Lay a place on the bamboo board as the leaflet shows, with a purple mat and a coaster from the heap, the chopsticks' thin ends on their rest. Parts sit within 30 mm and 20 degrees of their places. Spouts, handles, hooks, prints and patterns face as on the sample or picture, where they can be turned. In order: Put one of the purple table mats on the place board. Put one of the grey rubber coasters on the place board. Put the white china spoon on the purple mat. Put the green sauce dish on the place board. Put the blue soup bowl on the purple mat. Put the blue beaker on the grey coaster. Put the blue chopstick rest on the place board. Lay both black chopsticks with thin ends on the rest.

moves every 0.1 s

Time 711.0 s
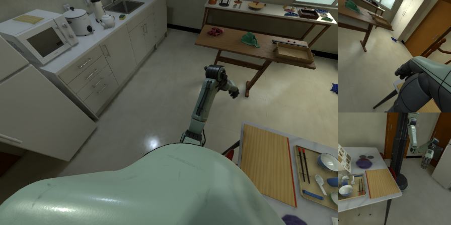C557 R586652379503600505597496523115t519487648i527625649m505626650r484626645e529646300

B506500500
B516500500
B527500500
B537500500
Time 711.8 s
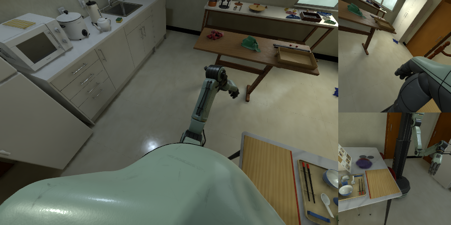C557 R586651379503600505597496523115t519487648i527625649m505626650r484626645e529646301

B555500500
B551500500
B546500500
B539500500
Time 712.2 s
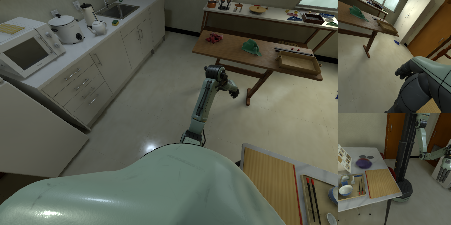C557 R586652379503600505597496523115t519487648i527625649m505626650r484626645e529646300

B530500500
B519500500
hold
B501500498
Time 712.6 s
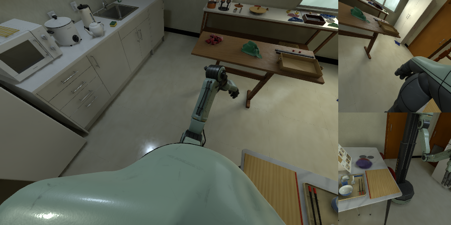C557 R586652379503600505597496523115t519487648i527625649m505626650r484626645e528646299

B500500493
B501500486
B501500480
B501500475
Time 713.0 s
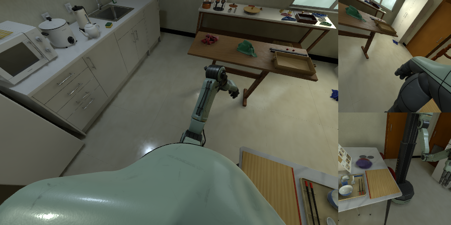C557 R586652379503600505597496523115t519487648i527625649m505626650r484626645e529646300

R501500499 B502500469
B502500464
B502500460
B503500455
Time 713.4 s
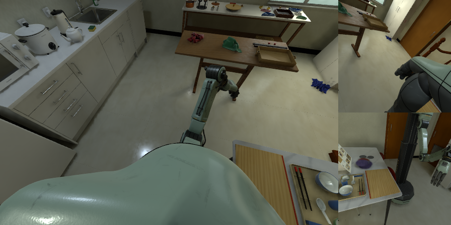C557 R586652379503600505597496523115t519487648i527625649m505626650r484626645e529646301

R501500500 B504500450
B503500447
B503500444
B504500441
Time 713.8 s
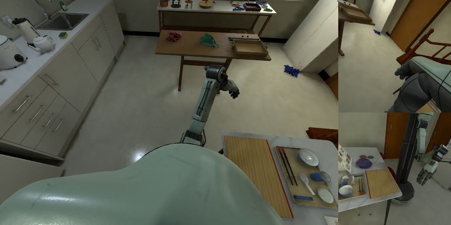C557 R586652379503600505597496523115t519487648i527625649m505626650r484626645e529646300

B504500437
B504500435
B504500434
B504500433
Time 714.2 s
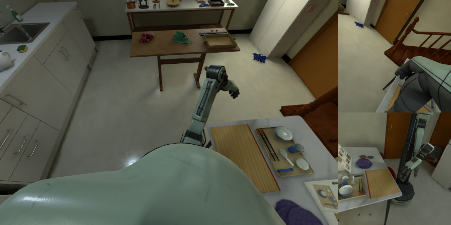C557 R586652379503600505597496523115t519487648i527625649m505626650r484626645e529646300

B504500432
B505500432
B505500433
B504500433
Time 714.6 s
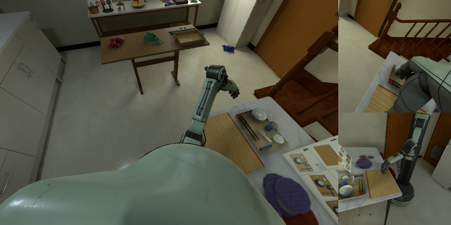C557 R586652379503600505597496523115t519487648i527625649m505626650r484626645e529646300

B504500434
B504500436
B504500439
B504500442
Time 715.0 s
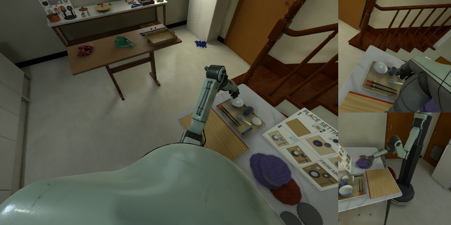C557 R586652379503600505597496523115t519487648i527625649m505626650r484626645e529646300

B503500444
B503500448
B503500452
B503500456
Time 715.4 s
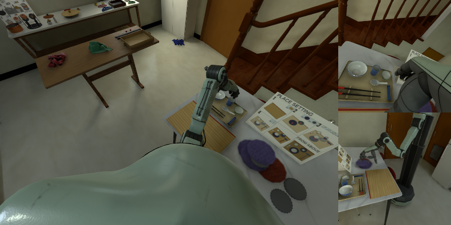C557 R586652379503600505597496523115t519487648i527625649m505626650r484626645e529646301

B503500461
B502500466
R499500501 B502500472
B502500477
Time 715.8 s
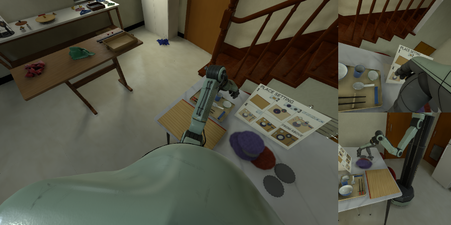C557 R586652379503600505597496523115t519487648i527625649m505626650r484626645e529646300

B501500482
R499500501 B500500488
B501500494
hold
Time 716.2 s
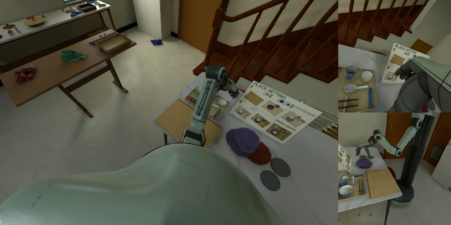C557 R586652379503600505597496523115t519487648i527625649m505626650r484626645e529646301

hold
hold
hold
R510508494499495500500t500502501i500498501m500498500r500498500
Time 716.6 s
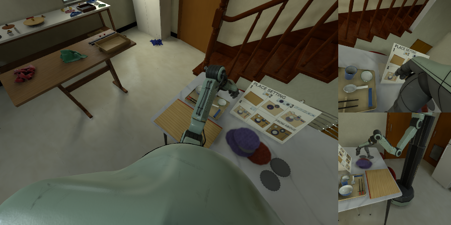C557 R586652379503600505597496523115t519487648i527625649m505626650r484626645e529646301

R521517489498489501500t500505501i500495501m500495500r500495500
R528522485497486501500t500508501i500492501m500492500r500492500
R530524483497484501500t500510501i500491500m500490500r500490500
R530524483497483501500t500510500i500490500m500489500r500489500
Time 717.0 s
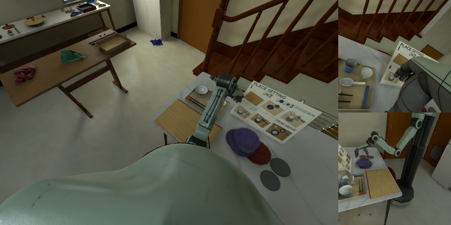C557 R597661373501600501590499543102t520495649i527616650m505618650r484618645e534649293

R529524483498484501500t500511500i500490500m500489500r500489500
R529524484498484500500t500510500i500491500m500490500r500490500
R530525484497484500500t500509500i500495500m500497500r500495500
R530524483497484501500t500499500i500501500m500499500r500499500
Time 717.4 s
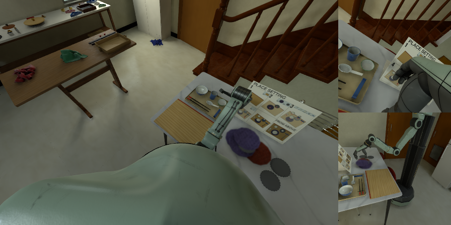C557 R610672366500600496576502565078t520508649i527605650m505606650r484606645e540651286

R530524483497484501500t500501500i500499500m500498500r500499500
R530524483497484501500t500508500i500495500m500496500
R529524484497484500500t501524498i500486499m500493499
R529523484498484500500t500499500i500501500m500499500
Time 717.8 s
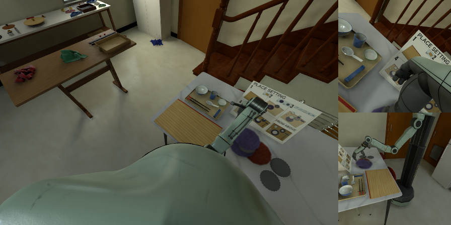C557 R623682358500600491557507582065t520517649i527600650m505603650r484605645e548649282

R529524484497483501500t500492500i500503500r500499500
R529524484497483501500t499486500i500507500
R529523484498484500500
R526522485498486500500
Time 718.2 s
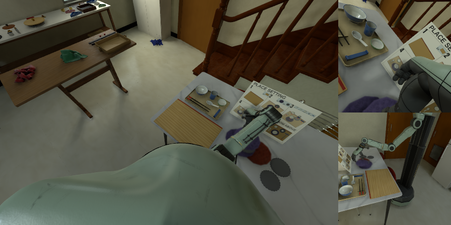C557 R636693351501599487534512593075t519509649i527604650m505603650r484604645e559643281

R523521487497487500500
R518520490498489500500
R512518493499493500500
R507511496500496499500
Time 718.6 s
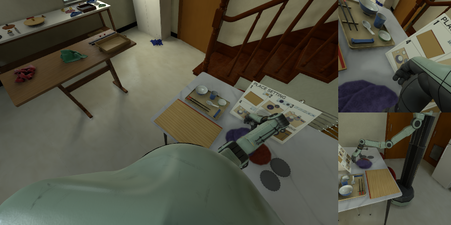C557 R645703346502599484518516597076t519508648i527604650m505603650r484604645e569635281

R502503499500499499500
R499499500
hold
R500501500
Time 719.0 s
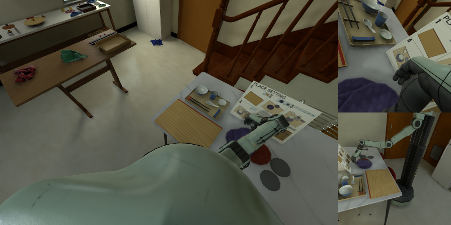C557 R645703345503599484518515597076t519508648i527604650m505603650r484604645e569635281

R500507500
R499513499
R499514499
R499512499
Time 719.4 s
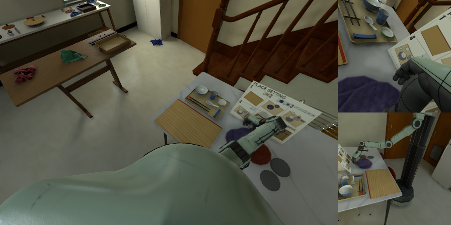C557 R645708345503599484518516597076t519508648i527604650m505603650r484604645e569634281

R500510500
R500508499
R499503495
R498501490
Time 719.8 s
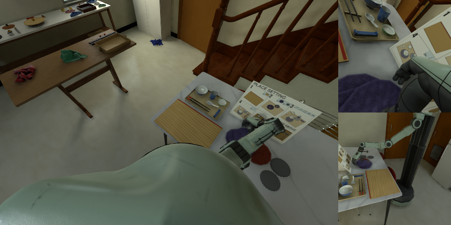C557 R645711344503599484518516597076t519508648i527604650m505603650r484604645e569635281

R497500484
R496499479
R496499476
R496499476
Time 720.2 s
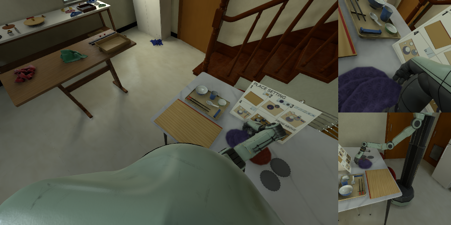C557 R643711336504599484518515597076t519508648i527604650m505604650r484604645e565641275

R497500477
R497500479i500499500
R497500483
R497500487
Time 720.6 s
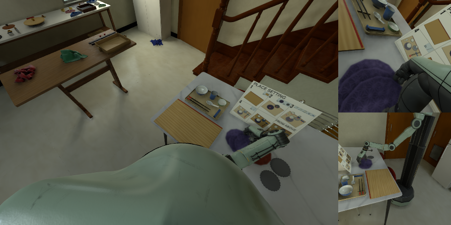C557 R642711326504599484518515597077t519508648i527605650m505604650r484604645e561646270

R499500493
Ri500498500
hold
hold
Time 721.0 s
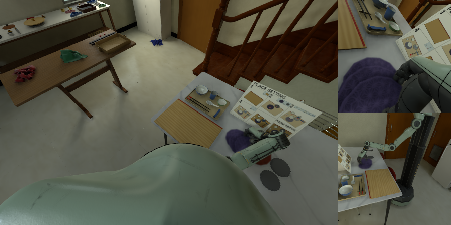C557 R642711325503599484518515597077t519508648i527604650m505604650r484604645e561646269

R500500499
hold
R500500499
R500500499
Ri500498500
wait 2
R499490497502500500500t500505500i500499500m500496500r500497500
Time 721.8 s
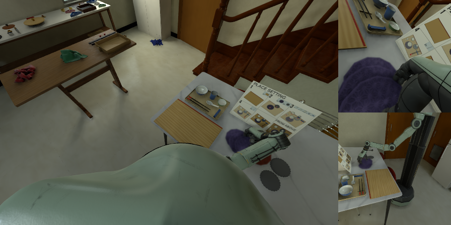C557 R642710324503599484518515597076t519508648i527604650m505604650r484604645e561646269

R499481494506500500500t500508500m500493500r500493500
R497482485511500499500t500511500m500490500r500490500
R495487476515500498500t500511500i500501500m500489500r500489500
R495493471517500498500t500511500m500489500r500489500
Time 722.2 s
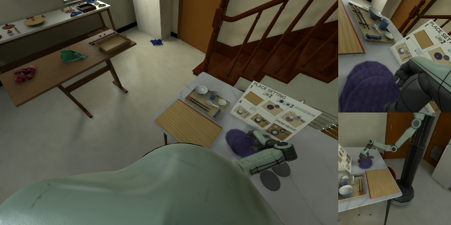C557 R640703317506600503518496598058t519520648i527603650m505592650r484593645e556651261

R495497470517500498500t500509500m500489500r500489500
R495500470517500498500t500509500m500495500r500495500
R494501469517500499500t500501500m500495500r500495500
R494501469517500499500t500502500
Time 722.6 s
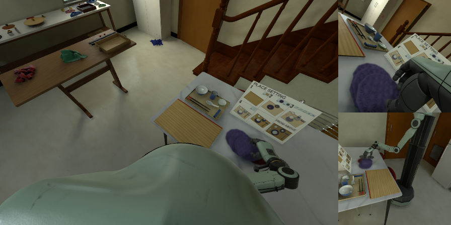C557 R638702305509595528517470594046t519528649i527604650m505584650r484584645e548657250

R495502469517500498500t500498500i500499500m500499500r500501500
R495503469517500498500t501508498i500493500m500498499r500505500
R494505470516500499500t500499500i500498500m500499500r500499500
R495508472516500499500t500502500i500496500
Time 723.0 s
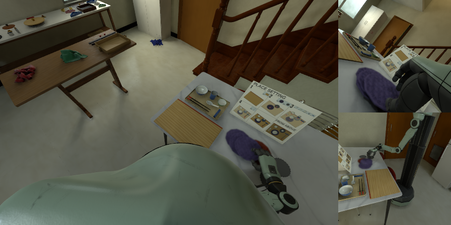C557 R635703292512584552516447583041t520530648i527600650m505582650r484585646e544659243

R496513475516500498500i500495500
R498517484514500498500i500491500
R500519493512500499500i500490500
R500518500507500500500i500489500
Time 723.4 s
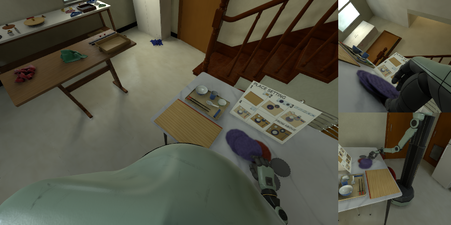C557 R635710287514571569514430570036t520530648i527590650m505581650r484582645e549656238

R501515503i500496500
R501510508500500500500t501516497i500493499m500495499
R502506513t500499500i500499500m500501500
R503502515t500497501i500496500m500501500
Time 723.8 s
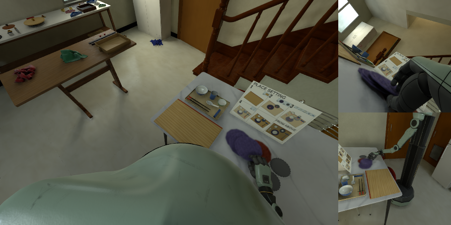C557 R636714291514570570514429569026t520536647i527584649m505580650r484582645e554654238

R503501515
R502500513
R502500511
R501500507
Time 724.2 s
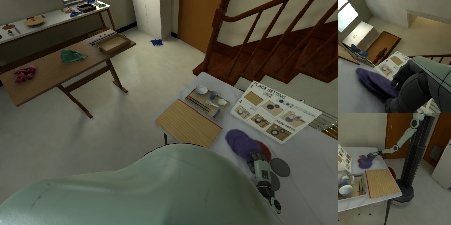C557 R637714297514571569514429569032t520530649i527582650m505582650r484582645e555653240

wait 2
Rt500501500i500501500
Rt500504500i500497500m500496500r500496500
Rt500506500i500496500m500495500r500495500
Rm500495500r500495500
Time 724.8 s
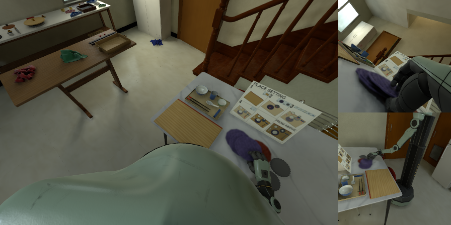C557 R637714297514571569514429569026t520534649i527580650m505579650r484579645e555653241

Rt500505500i500496500m500495500r500495500
Rt500499500i500496500m500498500r500495500
Rm500500499r500495500
Ri500496500m500500499r500495500
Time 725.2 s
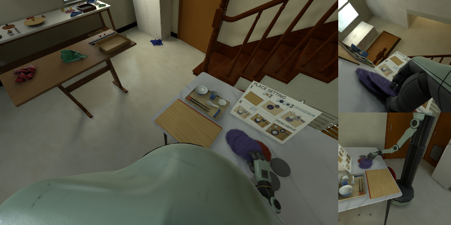C557 R637714297514571569514429569022t520534649i527575650m505577650r484573646e555653241

Ri500496500r500495500
Ri500496500r500500499
Ri500496500r500501499
Ri500498500
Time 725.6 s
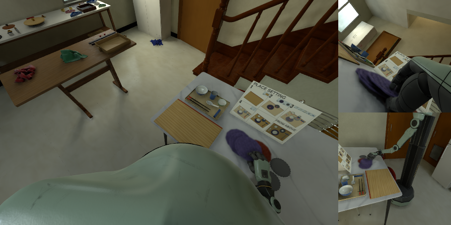C557 R637714297515571569514429569021t520533649i527572650m505577649r484572645e555653241

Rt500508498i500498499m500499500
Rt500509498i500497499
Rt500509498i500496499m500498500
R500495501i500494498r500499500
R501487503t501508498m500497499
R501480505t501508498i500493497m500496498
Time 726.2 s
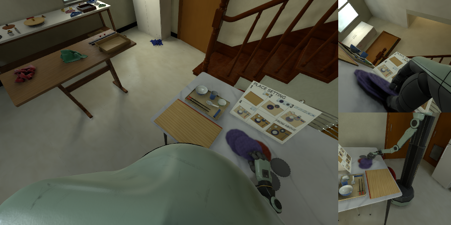C557 R637712298514571569514429569015t519539648i527571650m505575650r484572645e553654241

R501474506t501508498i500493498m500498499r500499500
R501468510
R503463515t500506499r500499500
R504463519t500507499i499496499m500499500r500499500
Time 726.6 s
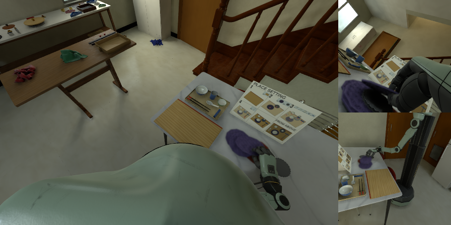C557 R638698302514571569514430570006t520544647i527565648m505573648r484571645e547657243

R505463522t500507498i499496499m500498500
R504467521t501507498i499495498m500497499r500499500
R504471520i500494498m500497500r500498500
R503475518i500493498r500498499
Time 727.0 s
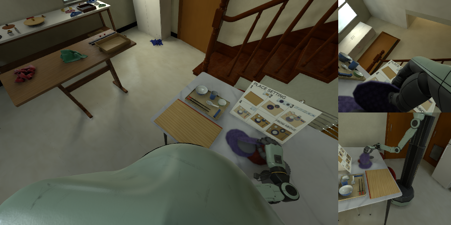C557 R640683311514571569514430570002t520546647i527565648m505570648r484571645e547657246

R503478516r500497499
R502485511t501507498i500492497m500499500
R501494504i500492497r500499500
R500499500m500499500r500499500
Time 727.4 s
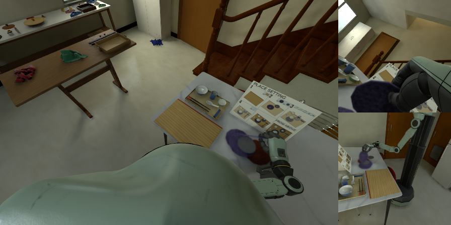C557 R641677316514571569514430570002t520546647i527565649m505569648r484570645e548657248

hold
Ri499492497r500498499
R491500503500499500500
R478501509500496500500
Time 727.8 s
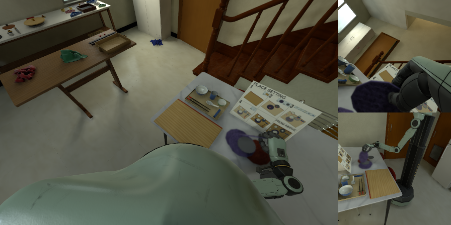C557 R639677317514571569514429569001t520546647i527565649m505568648r484569645e546657248

R466501514500494500500m500499500
R458501517501492500500t500508498
R454501518501491500500
R453501519500491500500i500491497
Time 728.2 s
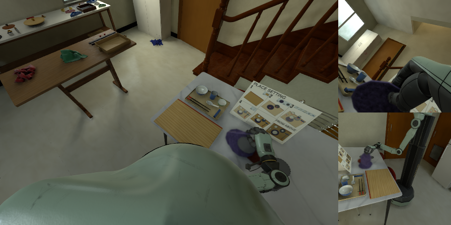C557 R621677324506571570506429570001t520546647i527565649m505568649r484569645e536661249

R452501519500491500500
R452502519501490500500
R452502519501490501500
R452501520501490501500
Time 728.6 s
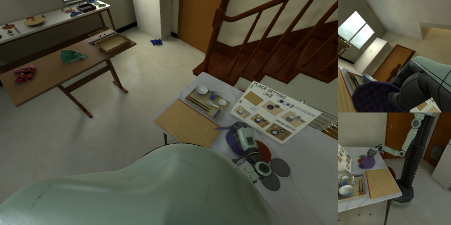C557 R600678333496571570496429571001t519546647i527564649m505568649r484569645e525664249

R452501520500490500500
R451501519500490500500
R451501519501491501500
R452501520501491501500
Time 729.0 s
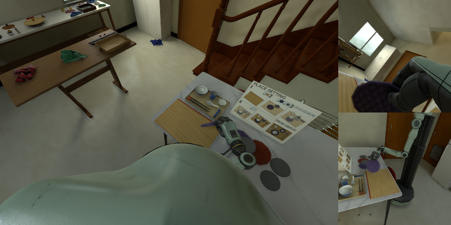C557 R577679342486571569486430570001t519546647i527564649m505568649r484569645e515666249

R453501520501490500500
R452501519501490500500
R452501520501491501500
R452502520500491501500
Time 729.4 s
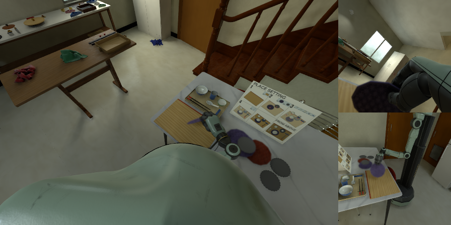C557 R555680351477571566476430567001t519546647i527564649m505568649r484569645e509666247

R452501520500491501500
R453501520501491501500
R455502519501491500500
R458503517501491500500
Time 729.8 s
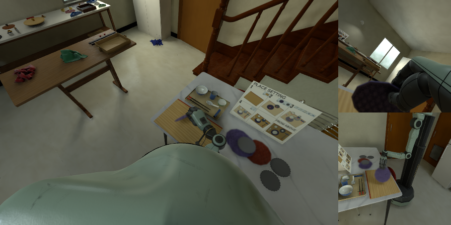C557 R534680359468571562467430563001t519546647i527564649m505568649r484569645e507666246

R463505515501492501500
R469507514500494501500
R478510510500496500500
R488514506501497500500
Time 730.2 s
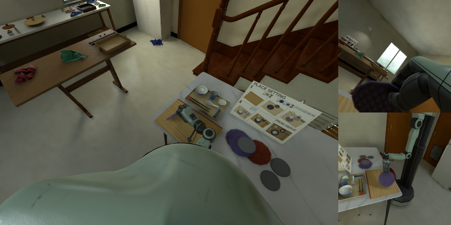C557 R519684365462571559461430560001t519546647i527564649m505568649r484569645e507666247

R499517497
R510517487
R514517481
R514519480
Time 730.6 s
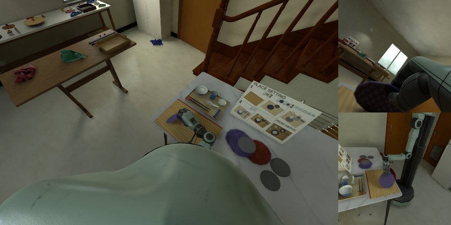C557 R521691361461570559460429558001t519546647i527564649m505568649r484569645e506666246

R512521482
R511522485
R510524487
R509526488i500491497m500498500r501499499
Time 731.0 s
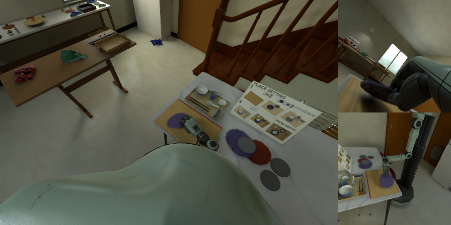C557 R526701353460570559461429558002t519545648i527563649m505568649r484568644e506666245

R507527489
R505527492
R504520495t501513496i499492497m500500499r500502501
R501510498
